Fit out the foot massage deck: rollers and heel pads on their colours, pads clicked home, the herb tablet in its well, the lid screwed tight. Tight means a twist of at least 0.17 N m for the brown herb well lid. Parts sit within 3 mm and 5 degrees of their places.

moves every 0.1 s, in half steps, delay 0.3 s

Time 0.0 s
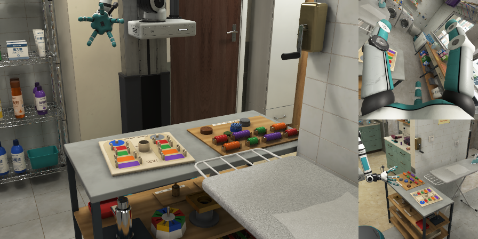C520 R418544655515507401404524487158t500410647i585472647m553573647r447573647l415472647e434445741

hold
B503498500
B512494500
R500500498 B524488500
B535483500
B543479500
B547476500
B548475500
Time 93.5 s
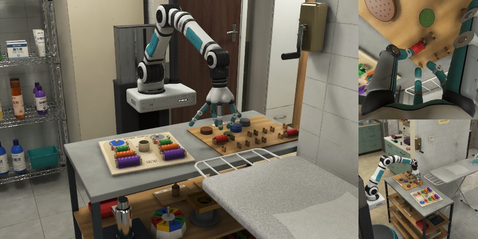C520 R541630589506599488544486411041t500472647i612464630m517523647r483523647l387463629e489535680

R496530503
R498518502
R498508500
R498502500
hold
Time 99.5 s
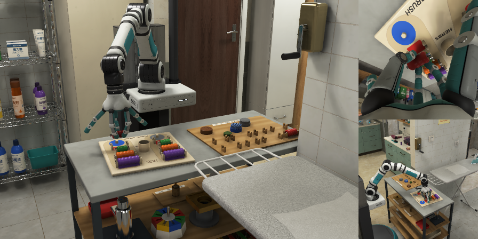C520 R443634574505599487535486407029t500480652i612464630m513519650r487519650l388463629e456534676

R500516502
R500510502
hold
hold
hold
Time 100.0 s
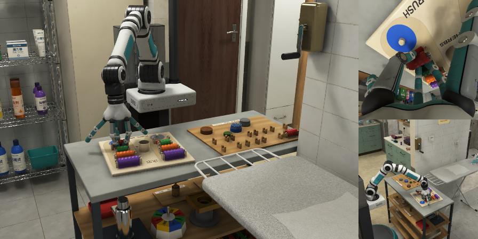C520 R443643574505599487535486407029t500480652i612464630m513519650r487519650l388463629e455536673

Rt500507497m499498499r501498499
Rt500501500i501500500m500499500r500499500
Rt500499500m501500500r500501500
R500494500t500498500m501500500r499501500
R500486502i499500501m501501500
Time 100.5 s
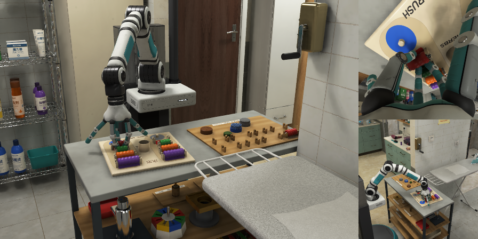C520 R443643574505599487535486407029t500480652i612464630m513520650r487520650l388463629e455536673

R500476502t500499500i500499500r499501500
R507456503t500496499m503504499r497503499
R521442505496498501500t500494497i501500500m503503498r497503498
R554446512486498502500t500495496m504504498r497504498
R584460520478500503500t500495497m504504498r496504498l499500500
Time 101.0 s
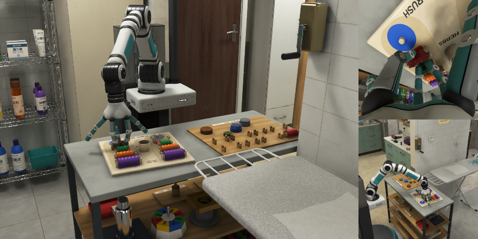C520 R444638574505599487535486407034t500476652i612463630m515521650r486522650l388463629e456535675

R601470523474500502500t500498498m502502499r498502499
R605478525474498500500i501500499m500500499r499500499
R605484523473498496500t500501499r501498499
R605486523473498494500m498498500
R603488523473496492500i502499498
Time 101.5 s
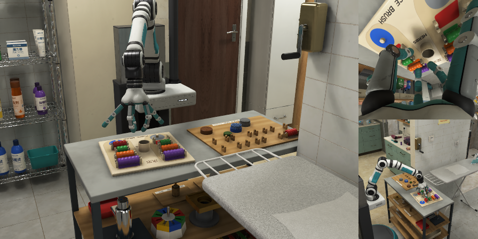C520 R465628578503595468536469412045t500471647i611464631m518525647r482525647l387463629e463526691

R603490523472496488500r501499500
R603492523474496486500
R603494523475496484500
R603494523481494483500
R602494521485492482500
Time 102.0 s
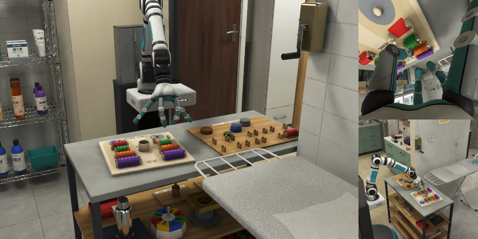C520 R494625583511583446535445424042t500471646i612463630m517524647r483523646l387463629e468522703

R604496521491492483500
R604498521498494484500
R606496520502494486500
R606496520504492487500
R606498520506492489500
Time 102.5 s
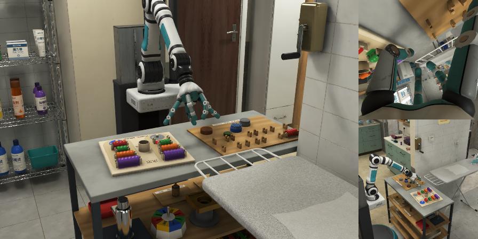C520 R522624588526574438529432432041t500471646i613463629m517523647r483523646l387463629e472522705

R604498521506492489500
R604498521507492491500
R604498521509494493500
R604498521516494500500
R604498519521494507500
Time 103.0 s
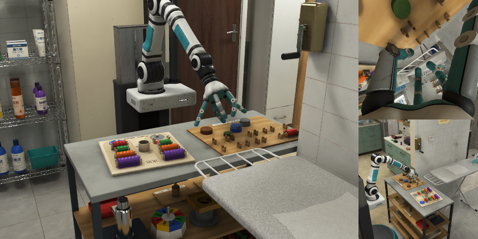C520 R551624593537574444527433431041t500471646i613463629m517523647r483523646l387463629e480524701

R606500518524496511500
R606502518524496513500
R604502519524498515500
R602502517523498517500
R597504516519498517500
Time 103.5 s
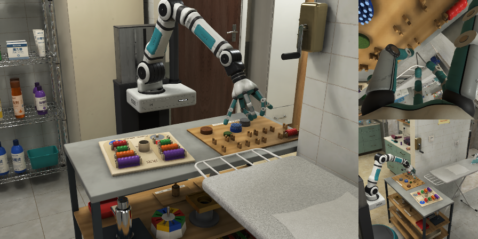C520 R577624598535584458533447422041t500471646i613463629m517523647r483523646l387463629e491529694

R593506514517498518500
R579506514515498516500
R562508511510500515500
R552506508508500513500
R541510506508500511500
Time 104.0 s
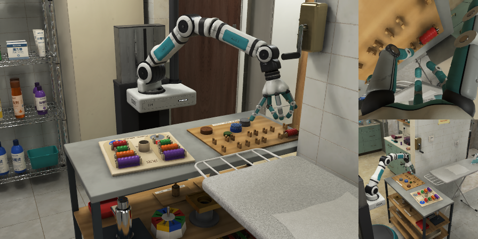C520 R604627603520595476541469414041t500471646i613463629m517523647r483523646l387463629e512546683

R527512506505500509500
R512508502503500506500
hold
hold
hold
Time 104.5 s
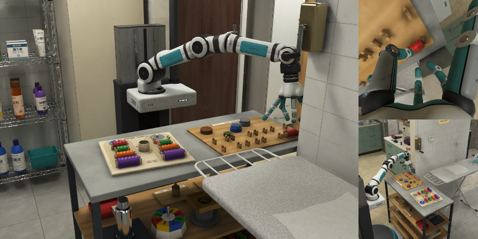C520 R615630605509598483544481412041t500471646i613463629m517523647r483523646l387463629e527568677

hold
hold
R496498503
R494496501
R494496501
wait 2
